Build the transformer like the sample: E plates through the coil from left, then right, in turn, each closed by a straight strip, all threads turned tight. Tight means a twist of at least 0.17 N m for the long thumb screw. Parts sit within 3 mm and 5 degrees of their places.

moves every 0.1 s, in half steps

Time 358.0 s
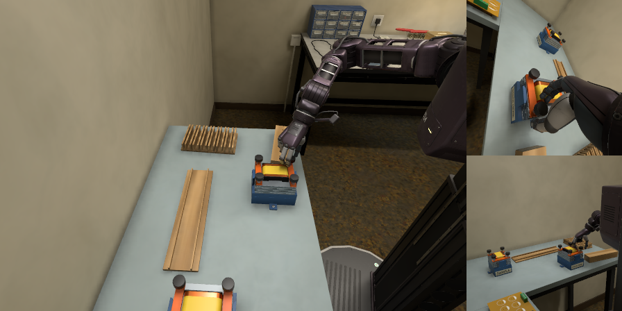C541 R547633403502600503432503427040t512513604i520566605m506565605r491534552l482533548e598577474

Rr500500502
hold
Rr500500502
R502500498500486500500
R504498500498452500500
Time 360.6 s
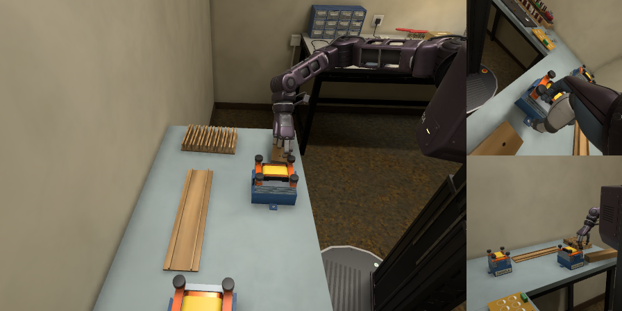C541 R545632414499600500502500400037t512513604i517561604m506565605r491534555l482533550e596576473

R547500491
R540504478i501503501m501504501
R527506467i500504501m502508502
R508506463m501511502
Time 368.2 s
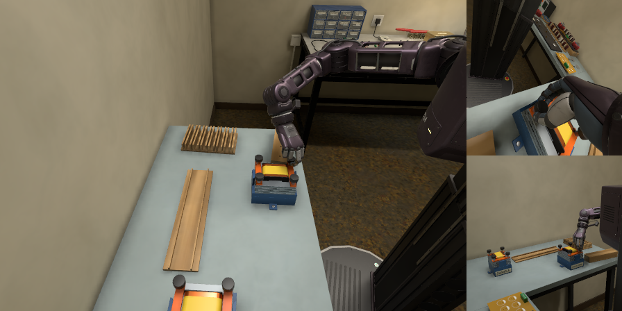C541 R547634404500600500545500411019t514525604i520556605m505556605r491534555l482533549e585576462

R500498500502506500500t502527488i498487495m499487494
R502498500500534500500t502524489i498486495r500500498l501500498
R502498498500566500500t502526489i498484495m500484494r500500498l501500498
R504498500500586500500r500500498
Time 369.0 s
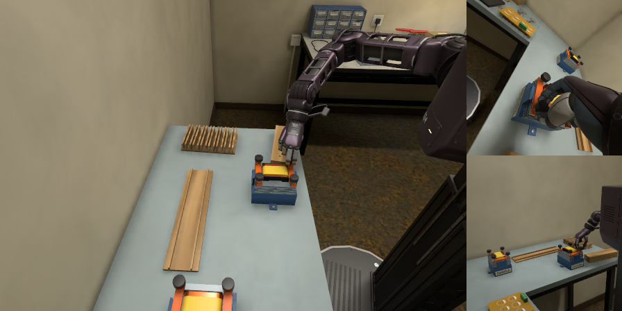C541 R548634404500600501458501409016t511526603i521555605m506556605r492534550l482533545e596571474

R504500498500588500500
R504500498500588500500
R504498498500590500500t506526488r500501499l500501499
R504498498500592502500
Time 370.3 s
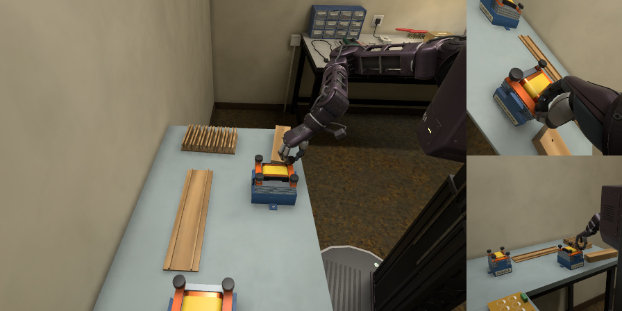C541 R548634404500600500402500480018t511525604i521556605m505557606r492536547l482535543e597583471

R498498498502494500500t500497500i500504500m500504500
R498500498502460500500t500492500i500507500m500507500r500500501l500500501
R500500498500422500500t501492500m500504500r500499504l500499503e513454525
R502500498500398498500i499503500r500497504
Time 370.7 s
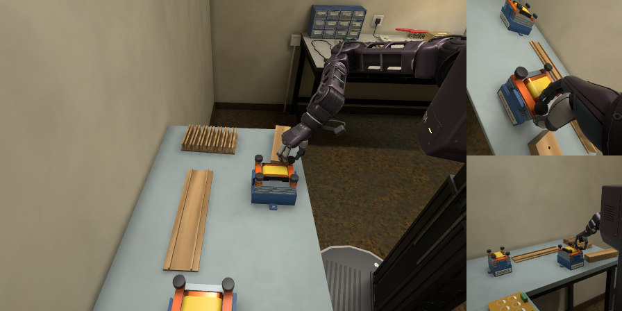C541 R548634404500600501410500456031t511518604i521562605m505563606r492536549l482534544e598579474

R502500498500396498500t501498501r500498505l501499504e485416506
R500500496500406500500r500500503l500500503
R496500498500416500500r500501503
R498500498500418500500r500500502l500500501
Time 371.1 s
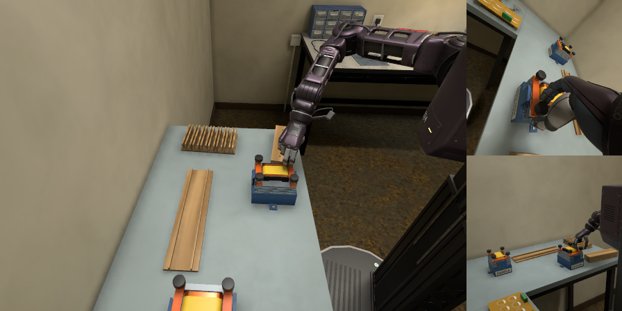C541 R547634404500600501455501411034t512516605i520563605m505562605r492534554l482534548e594566473

R500500498500408500500l501499502
R504500496498396500500t500509499i500492500m500492500r500499501
R502500496498390498500t500512499i500488500m500489500
R500498498500402498500t500503500i500499500m500499500
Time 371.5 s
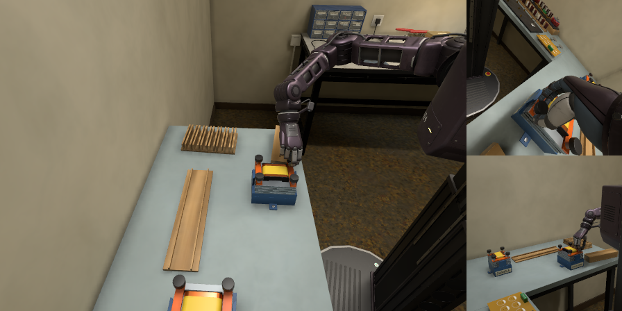C541 R547634404500600500519500402021t512523604i520556606m505556605r492533555l482533550e588573467

R500498500500440500500t501510497i499497498m500497498r500500499l500500499
R500498502t501522492i499491497m500492496r500500498l500500498
Rt503530486i498485495m499486494r500500497
R502498500502508500500t503527488l501500498
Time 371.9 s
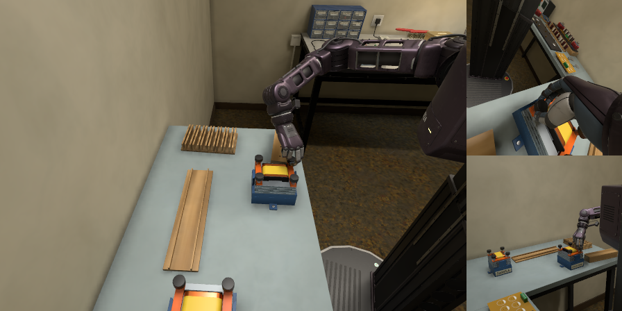C541 R547634404500600500544500410017t513527603i520557605m505556604r492533553l482533548e585574462

R504498498502534500500t503527488i498483495m500485494r500500498l501500498
R504498498500560500500r500500498e530484539
R504498500500576502500i498484495r500500498l500500498
R504498500500578502500t507528487i498486495r500500498l500500498
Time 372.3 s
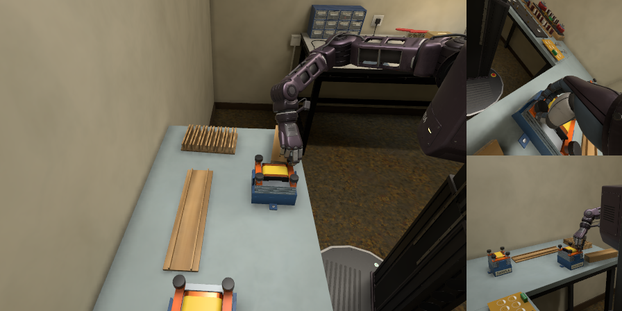C541 R547634404500600500519500402016t510526604i520555605m506556605r492533551l483533546e590572468

R502500500500578500500
R502500500500576500500t509528487m498484493r499501498l500501498
R504500500500578500500
R506500499500578500500
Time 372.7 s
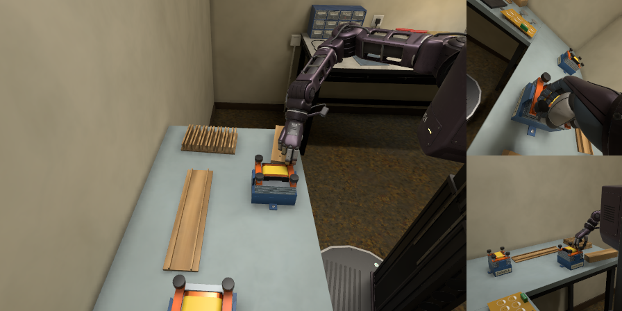C541 R548634404500600501461501408015t509527603i521555605m504555605r492534549l482534544e594566474

R506500497500576500500t510527487i496485494r500501499l500501499
R506500495500576500500
R504500496500578502500
R504498496500578502500
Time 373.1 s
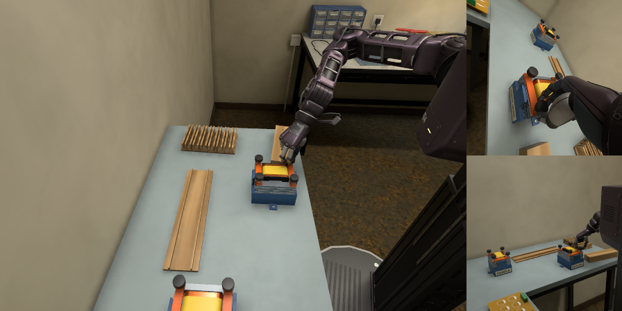C541 R548634404500600500421500438016t510527603i520556605m503555605r492535548l482535543e597571475

R504498496500580502500
R502498496500570500500e486540477
R502498496500544500500t511527487r500501499
hold
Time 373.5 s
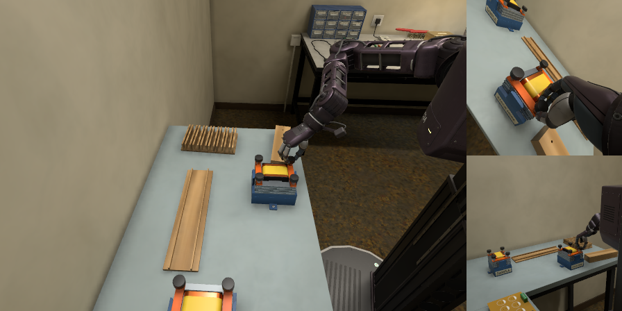C541 R548634404500600499402500478016t510527603i520556605m503555605r492535547l482535543e596579472

hold
R502498498502502500500t509525489i498485495m501487494
R500498496t504512496i499493498m501494497
R498498496t500499500i500501500m500501500
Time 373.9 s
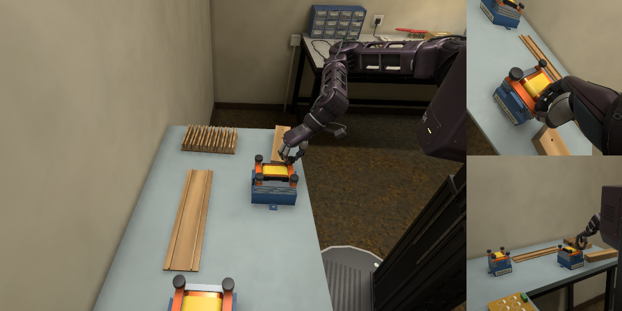C541 R548634404500600500402500480017t511526604i521556605m504556605r492536547l482535543e595580472

R498498496500494500500t500498500i499503500m499502500
R498498496500460500500t501497500i499505500m499504500
R500500496502422500500t502492500i500508500m500507500r500500501l500499502e512454523
R502500498502400500500t502491500i500503500m501505500r500499505l500499504
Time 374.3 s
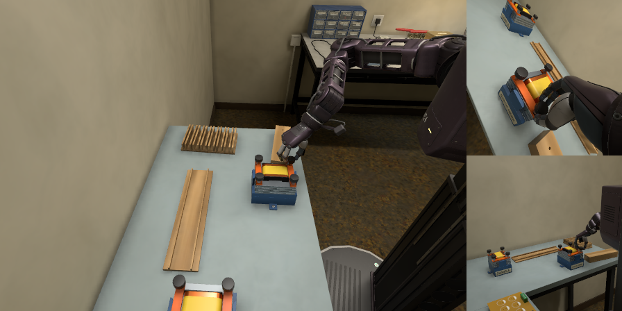C541 R548634403500600501410501456027t511521604i520561605m503560605r492536547l482534543e596576474

R502500498500398498500t502494500m502502500r500499504e482406500
R500500498498408498500t501498501
R494498501500422500500r500498503l501499502
R496498498500428502500m501501501l501499503e493520493
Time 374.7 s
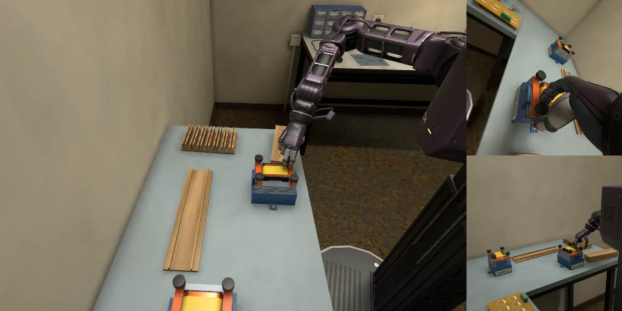C541 R547634404500600501453501412034t512515605i520562605m505562605r492534552l482533547e592561472

R502500498500420500500t500501500
R506500499500404498500t500504500i500498501m500497501r500501502l500500502
R502500498500394500500t500506500i500496501m500495500
R500500496498394500500t500506500i500495500m500495500
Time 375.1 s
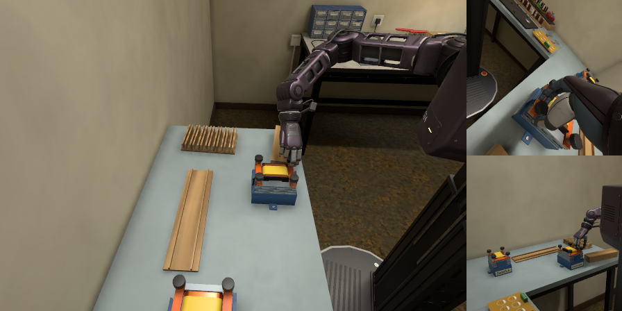C541 R547634404500600501503501400031t513518605i520561606m505561606r492533555l482533550e589571468

R498500498498424500500t500505500i500494500m500494500
R500498500500464500500t500505500i500494500m500495500
Rt500505500i500496500m500495500
R502500502502502500500t500503499i500496499m500498499
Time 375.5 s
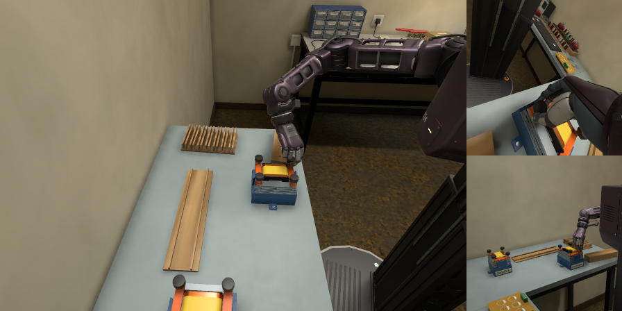C541 R547634404500600500545500411020t513523605i520556606m505555606r492534555l482533550e585574462

R502500502502524500500t501515495i499490497m500492496r500500499l500500499
R502500502502552500500t503526489i498485494m499486493r500500497l500500498e526488534
R504500502500572502500t504530486i497482493m499484492l501500498
R504498502500578502500r500500498l501500498
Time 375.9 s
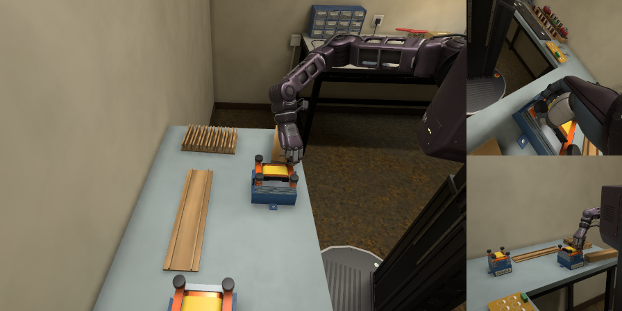C541 R547634404500600501518501402016t509526604i521554605m504555605r492534553l482533548e589572467

R502498500500578500500t509528487r500500498l501500498e532468537
R500498500500580500500t512527487m500483492r500500498l500500498
R500498500500578502500t514527487m500482492r500500498l500500498
R502498502500576502500
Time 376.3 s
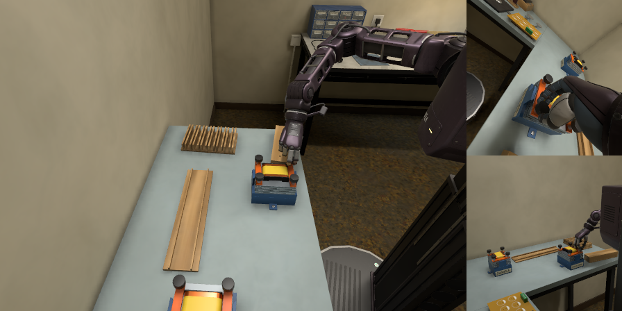C541 R548634404500600501467501406015t504527603i520552605m505556605r492534551l483533546e593565473

R500500502498576500500t517528487i497487495m499483493r500500498l500500498
R502500500498578500500t516528487i497485495m500481492e526544517
R504498500500580500500
R504498500500582502500t517528487i496484494m499481491r499501499l500501499
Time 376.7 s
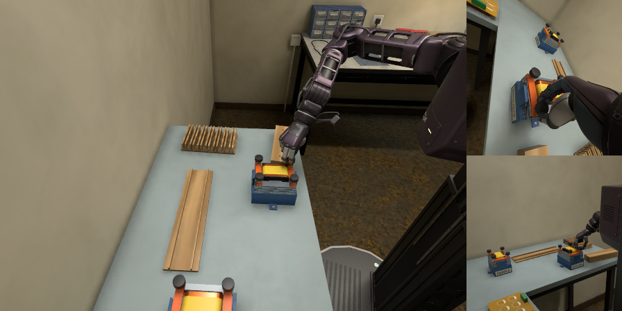C541 R548634404501600501426501433015t506527603i522553605m507556606r492534549l482533544e597570475

R504498498500582502500
R504498498498580502500t518528486i496483493m498480490e488542479
R504498498498560502500
Rt517528486r500501499l500501499
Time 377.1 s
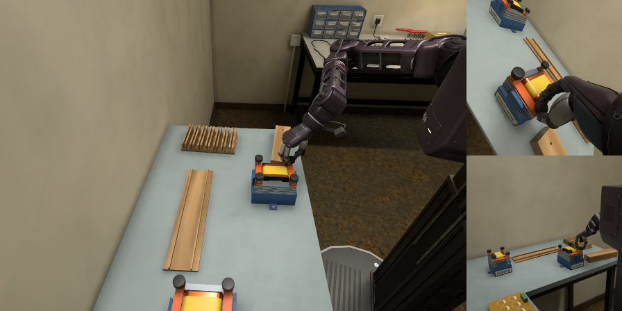C541 R548634404500600500403500476015t507527603i522553605m510556605r491534548l482534543e596578472

Rt518529486m494480490
hold
hold
R502498496t512519493i496488496m503490496r500501500
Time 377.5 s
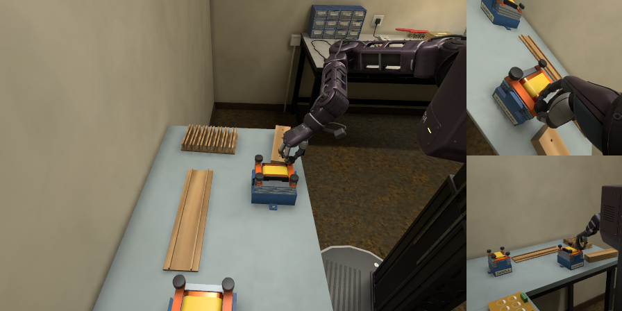C541 R548634404499600500402499479012t508528603i523554605m500550603r492535547l482535543e595579472

R499498494t503504499i499496499m504500500r500501500
R497498492t499498500i500501500m503505501r500499500
R497496492t500499500i499500500r500499500
R499484492t500498500i499502500m501505501
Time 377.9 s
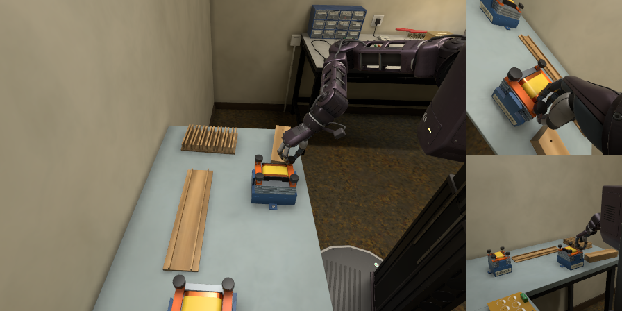C541 R547634404500600500402500480018t506524604i523555605m503555604r492535547l482535543e595579471

R499470494t501497500i500504500m500505501
R500462496t504489500i500510500m501509501r500499503l500500502
R500466498t505490500i499508500m501507500l500499502
R502478498t504494501i498505500m502504500r500499506l500498505
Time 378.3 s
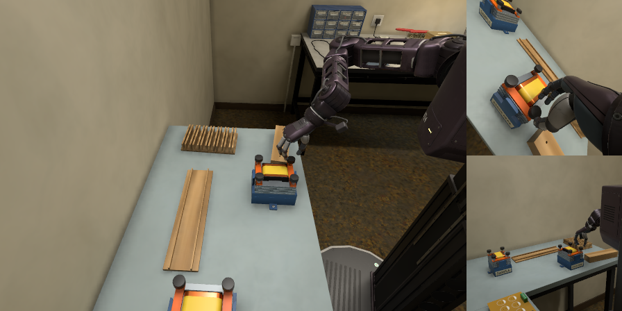C541 R547628403499600500402499480035t510515604i522563605m504563605r492534549l482534544e594575472

Rl500499503
Rt501500500
Ri499500500r500500502l501500501
Rt501500500l501500501
R495496494500492500500t501499500i500501500m500502500l500500501
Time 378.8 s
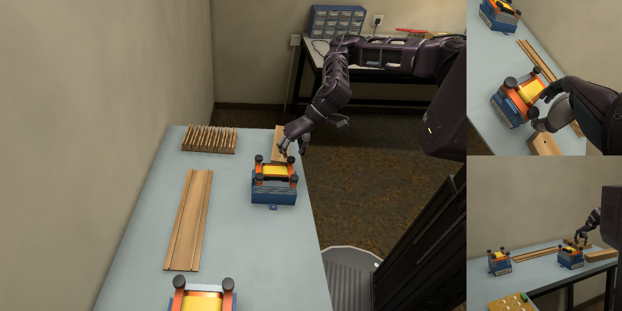C541 R547627403499600500402499480038t512514604i520564605m505564605r492533555l482533548e594575472

R487488487502478500500i500501500r500500501l500500501e492474499
R474482481502460500500m500501500l500500501
R465478473500446500500l500500501
R463480470500440498500l500500501
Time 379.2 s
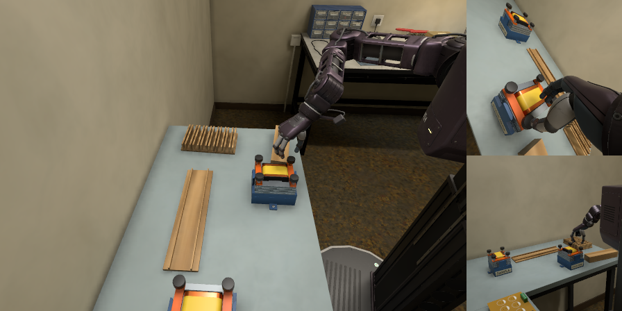C541 R544624401500600501407500462040t513513604i520565605m505566605r492533555l482533549e592569471

R463484470500436500500
R463490472500436500500
R463496472500436500500
R465498472500436500500
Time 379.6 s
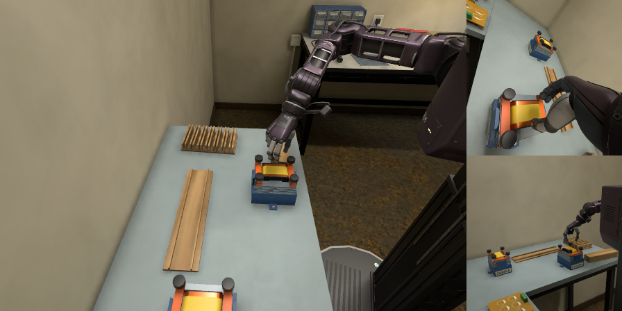C541 R535622395500600501436501423040t513513604i520565605m505566605r492533556l482533550e587563466

R465498472500434502500
R463504472500434500500
R460512468500434500500
R460522466500440500500
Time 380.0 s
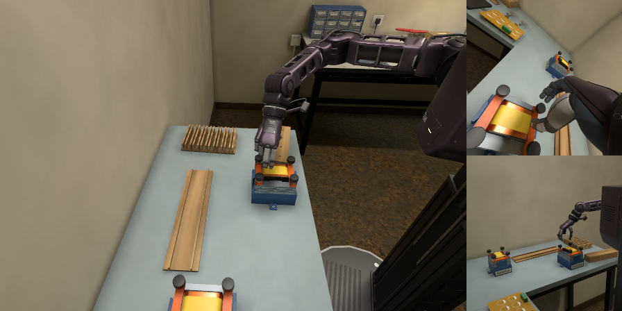C541 R527623390500600501475501403040t513513604i520565605m505566605r492533556l482533550e579569456

R460530466500448502500
R469540475500464502500
R484548486500480502500
R495540494
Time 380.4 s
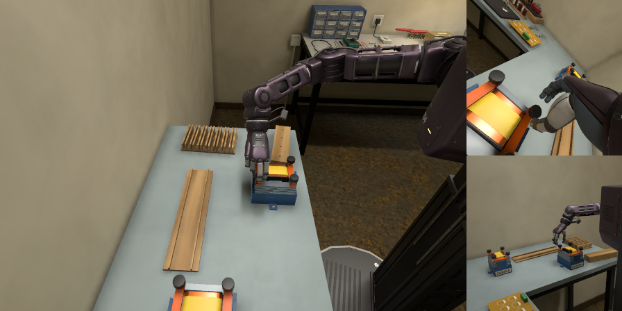C541 R521630385500600500502500400040t513513604i520565605m505566605r492533556l482533550e574577442

R500520498
hold
hold
hold
hold
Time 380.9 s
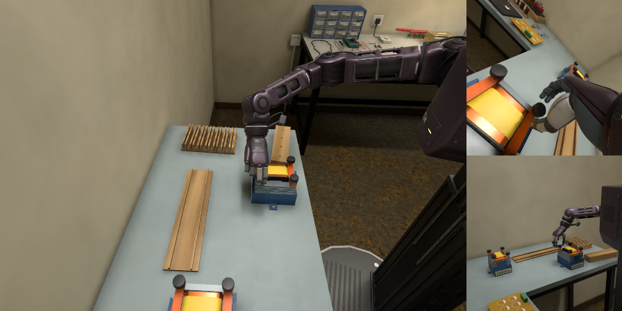C541 R521633385500600500502500400040t513513604i520565605m505566605r492533556l482533550e574578441

R502500500
R502500500500498500500
hold
hold
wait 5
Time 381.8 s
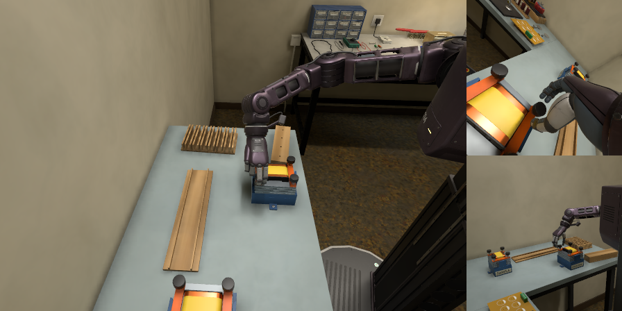C541 R521633385500600500503500400040t513513604i520565605m505566605r492533556l482533550e574578441

R501500508
R500500516
R486500518
R471500515500502498500
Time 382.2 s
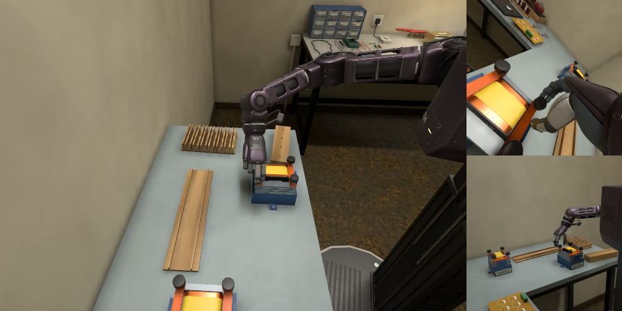C541 R519633388500600500503500400041t513513604i520567606m505566605r492533556l482533550e574579441

R470500517
R476500525
R495500531
R511498531i500496499e509492529
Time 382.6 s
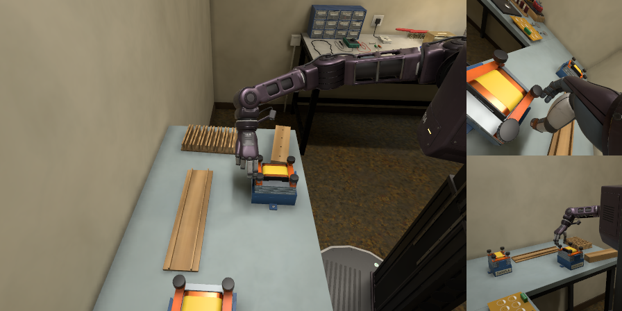C541 R515633392501600500502500400041t513513604i520567606m505566605r492533556l482533550e573579438

R529498527
R542500518i501495500
R555500504i502494500
R555500490
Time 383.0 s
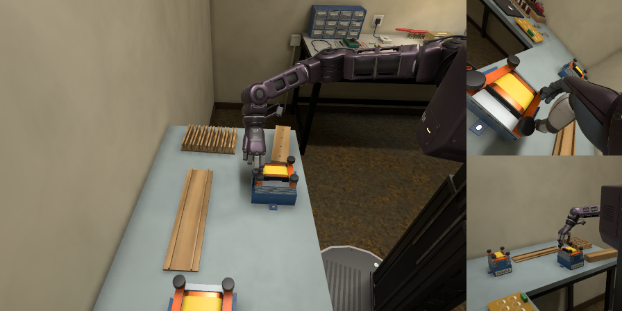C541 R521633396499600500501500400034t505516603i519563605m504562604r492533556l482533550e576578447

R546502477i502502500
R539506468t510495502m501507502
R518506464t508495501i501503500m502511503
R494506462t502499500m502513503
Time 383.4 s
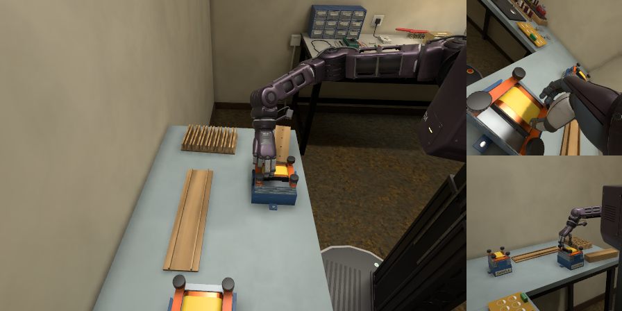C541 R527633391500600500502500400040t515512605i520565605m506565605r492533556l482533550e578578450

R471504469t499500499m501508501
R463502478500498500500t498507500i500494501m500496501
R476502482500490500500t498513500i500488500m499500499
R492502481500482502500i500488500
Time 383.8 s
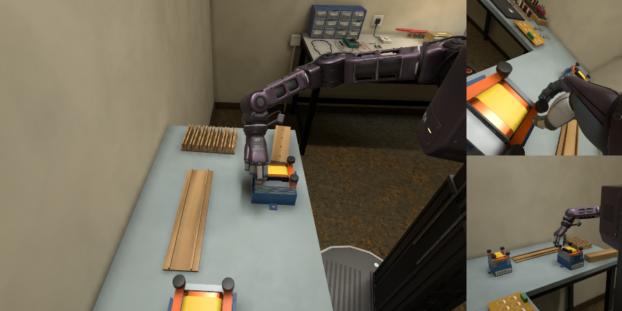C541 R521634387501600500506500400029t513521605i521559606m506567605r492533556l482533550e574579441

R501502488500486502500t500505500i499498499m499498499
Rt501503499i499498499m500492499r500501499
R500500500t501512495i498495498m500487498r500500498l501500498
Ri499493498r500500497
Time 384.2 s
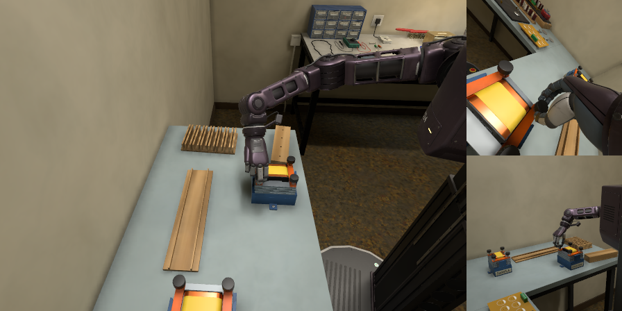C541 R521634386500600500511500401019t513526603i520557605m505558604r492534554l482533549e573579439

Rt501513496i499490498m500492499
R502498498502504500500t501516495i499487497m500493498r500500498l500500498
R502498498502534500500i498488497r500500498e508486533
R502500500502566500500t501519493i498487496m499492497r500500498l500500498
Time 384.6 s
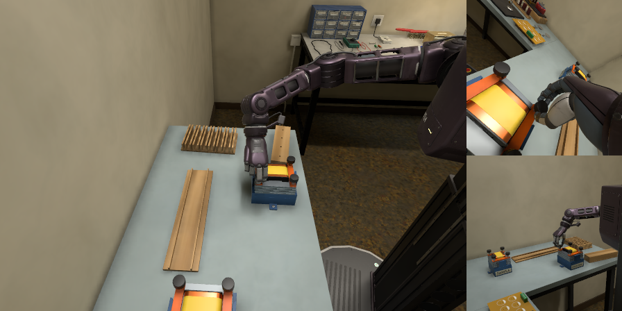C541 R521634386501600501497501400017t512526603i521555605m506556604r492533551l482533546e574579441

R502500500500586502500t502521492i498487496m499491497r500500498l500501498
R502500500500590502500t505524490i497486495m499489496r500500498
R502500500500586500500t507526489i496485495m500487496r500500498l500501498
R502500500498582500500t508527488i496484495m500487495r500501498e504460520
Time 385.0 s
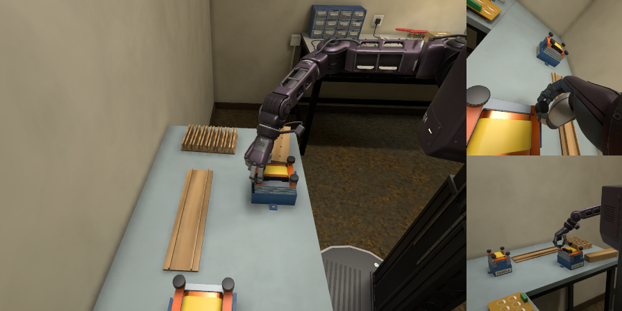C541 R522634386501600501443501418016t508527603i521554605m505557604r492533549l482534544e577571451

R502500498500582500500t509527488i497484494e503490508
R504500498500586500500t510526488l500501499
R502500498500592502500t510525489i497485494r499501499
R502500498500592502500t511527488i496485494m499485494
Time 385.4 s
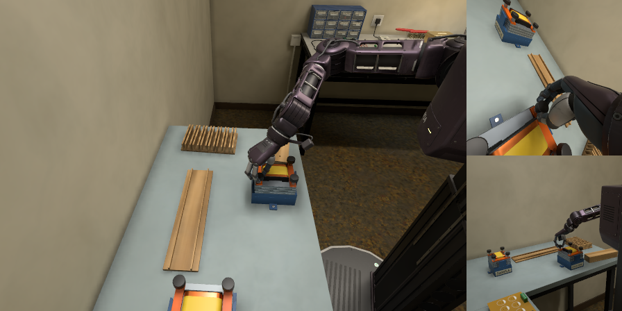C541 R522634385500600500407500462015t508527603i522553605m506557604r492535547l482535543e577572451

R502500498500592502500r500501499e484520459
R502500498500592500500t512527488r500501499e476504448
R502498498500568500500
Re490496477
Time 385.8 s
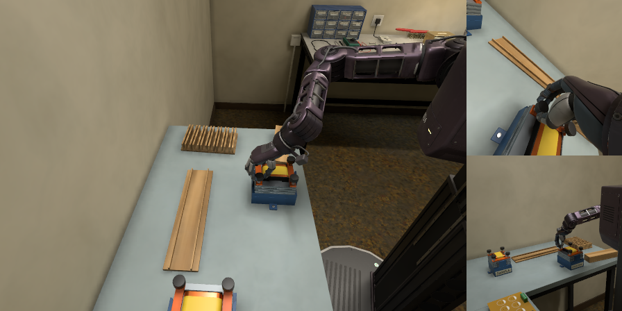C541 R522634385500600500401500514015t508527603i522553605m505557604r492536547l482535543e574575443

hold
R504500500500502500500t513528487i496484494
hold
hold
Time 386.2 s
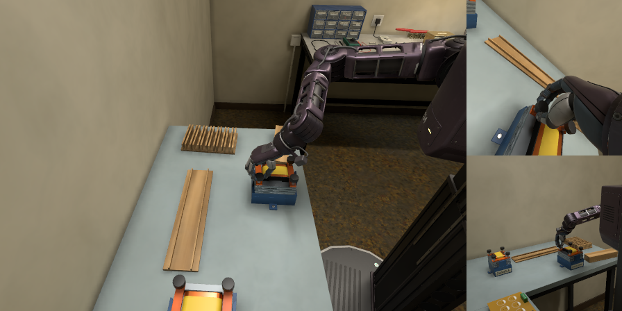C541 R522634385500600500401500515016t509527603i522553605m505557604r492536547l482535543e573574442

R502500500t509519493i497489496m499490496e498492498
R500500500t502505499i499497499m500498499e495486494
R498500500t500499500i500501500m500501500
R498500500502494500500t500497500i500503500m500503500
